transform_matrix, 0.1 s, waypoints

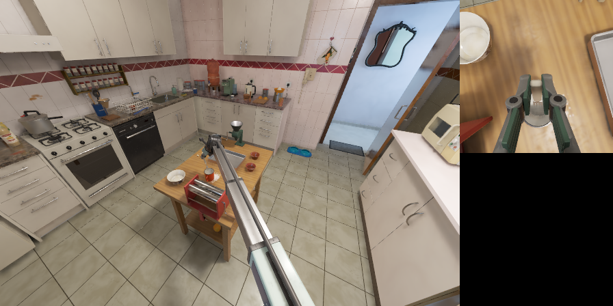R 771 849 207, 11 56 -82, 98 -20 0, 13. Base. Camera 32 212 913, 72 39 -58, 48 -88 0
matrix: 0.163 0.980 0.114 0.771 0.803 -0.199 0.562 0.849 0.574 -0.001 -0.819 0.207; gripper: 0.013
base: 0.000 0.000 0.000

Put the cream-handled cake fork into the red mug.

matrix: 0.163 0.980 0.114 0.769 0.803 -0.199 0.562 0.837 0.573 -0.001 -0.819 0.133; gripper: 0.000
base: 0.001 0.000 0.000
